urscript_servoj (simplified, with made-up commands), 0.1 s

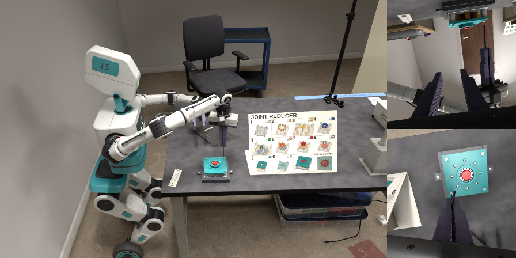R joints 126 16 -122 48 129 -99 134, 572 -197 149, 0 0 -100, -95 32 0, 3. L joints 66 41 -60 103 141 -38 118, 461 -54 162, 0 -100 0, 100 0 0, 36. Torso joints 210. Base. Camera 451 -1253 990, -2 82 -57, 100 -2 -6
right: servoj([2.2067, 0.2805, -2.1294, 0.8439, 2.2501, -1.7332, 2.3463])
right: rq_move(248)
left: servoj([1.1454, 0.7070, -1.0429, 1.7936, 2.4678, -0.6696, 2.0667])
left: rq_move(183)
set_torso([0.210])
set_base([0.000, 0.000, 0.0000])

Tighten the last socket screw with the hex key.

right: servoj([2.1771, 0.2949, -2.0526, 0.8423, 2.1852, -1.7589, 1.8675])
right: rq_move(255)
set_base([0.000, 0.000, -0.0004])
